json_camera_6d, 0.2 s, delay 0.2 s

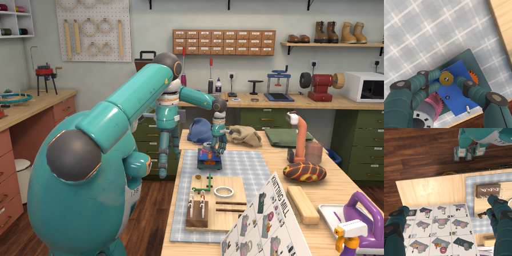R -62 81 804, 0 95 31, 9 -30 95, 126, tips 0 -75 146, 12 74 147, -12 74 147. L 129 118 1532, 0 95 30, -59 24 -77, 24, tips 0 21 145, 12 -20 147, -12 -20 146. Base. Camera 1540, 1 -95 -30
{"right": {"position": [-0.062, 0.081, 0.804], "rotation": [-0.995, -0.033, 0.089, 0.095, -0.305, 0.948], "gripper": 0.126, "thumb": [0.000, -0.075, 0.146], "index": [0.012, 0.074, 0.147], "middle": [-0.012, 0.074, 0.147]}, "left": {"position": [0.129, 0.118, 1.532], "rotation": [0.805, 0.179, -0.566, -0.594, 0.238, -0.769], "gripper": 0.024, "thumb": [0.000, 0.021, 0.145], "index": [0.012, -0.020, 0.147], "middle": [-0.012, -0.020, 0.146]}, "base": [0.000, 0.000, 0.000]}

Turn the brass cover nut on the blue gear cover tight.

{"right": {"position": [-0.062, 0.081, 0.804], "rotation": [-0.995, -0.034, 0.089, 0.095, -0.305, 0.948], "gripper": 0.126, "thumb": [0.000, -0.075, 0.146], "index": [0.012, 0.074, 0.147], "middle": [-0.012, 0.074, 0.147]}, "left": {"position": [0.131, 0.116, 1.532], "rotation": [0.970, -0.070, 0.231, 0.242, 0.293, -0.925], "gripper": 0.026, "thumb": [0.000, 0.022, 0.145], "index": [0.012, -0.021, 0.147], "middle": [-0.012, -0.021, 0.146]}, "base": [0.000, 0.000, 0.000]}
